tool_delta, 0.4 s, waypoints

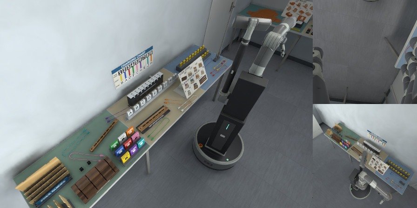R 1066 962 1438, 0 100 0, -84 0 54, 152, tips 0 -92 176, 30 90 178, 0 90 178, -30 90 178. Base. Camera 1442, 0 76 65, 100 0 0

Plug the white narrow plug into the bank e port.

R499500501500500500500 B421500500
